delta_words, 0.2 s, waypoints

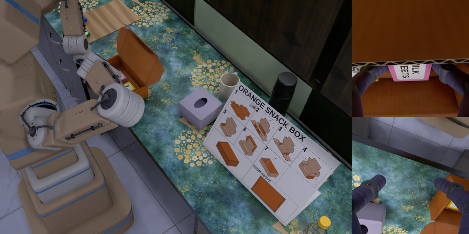R -190 1046 792, 9 99 11, -79 1 61, 63, tips 0 -40 146, 0 39 147. L -267 1181 1097, 39 88 28, -59 0 81, 55, tips 0 35 146, 0 -36 147. Base. Camera 2006, 0 80 60, 100 0 0

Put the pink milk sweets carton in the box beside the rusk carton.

R right 0 tipaway 0 open 1t500500500i500500500 L up 1 open 11t500506500i500495500 B500500500
